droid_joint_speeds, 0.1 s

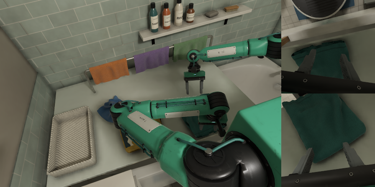R joints 80 17 -99 75 -64 86 -106, 552 -18 82, -52 17 -84, 35 94 -3, 65. L joints 67 26 -92 138 62 -96 86, 312 45 98, 6 -5 -100, 41 91 -2, 54. Torso joints 695. Base. Camera 4 381 820, 66 -10 -74, -29 -95 -13

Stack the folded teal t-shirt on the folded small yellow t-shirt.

[0.07, 0.31, 0.02, 0.34, -0.05, -0.31, 0.61, 0.45, 0.17, 0.38, 0.04, -0.01, 0.07, 0.28, -0.93, 0.51, 0.000, 0.000, 0.000, 0.00]
